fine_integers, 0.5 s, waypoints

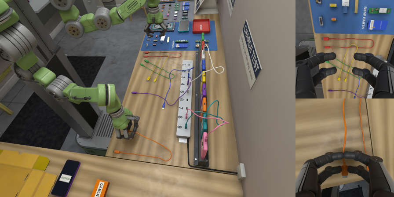R 484 -329 61, 19 -9 -98, -18 -98 5, 0, tips 18 -8 129, 18 5 130, -18 13 130, -18 -14 130. L 522 291 159, 0 1 -100, 100 -1 0, 36, tips 19 26 131, 18 -26 131, -18 -26 131, -18 26 131. Base. Camera 714 -647 756, -21 58 -78, 98 17 -14
48378,-32851,6098,30449,-2708,2978,0,1792,-770,12932,1842,474,13029,-1842,1288,12958,-1842,-1412,13001,52183,29066,15925,-22307,-22055,-126,3600,1881,2596,13087,1842,-2605,13073,-1842,-2560,13060,-1842,2551,13060,0,0,0

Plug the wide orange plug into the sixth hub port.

56649,-23776,10815,28210,-2711,11552,0,1831,1238,11337,1842,-2678,10003,-1842,-1886,10338,-1842,1803,10371,52255,29040,15885,-22301,-22047,-130,3595,1883,2579,13081,1842,-2601,13093,-1842,-2587,13071,-1842,2579,13071,-1,-18,1
